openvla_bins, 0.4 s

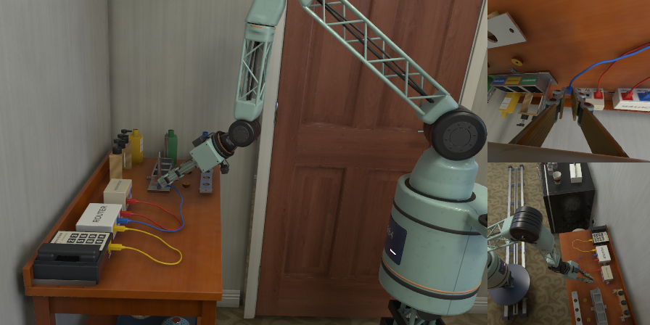R -263 59 1492, -79 46 41, -28 32 -91, 14. Camera 652, 8 -94 -33

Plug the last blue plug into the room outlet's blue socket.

89 142 133 132 78 110 0
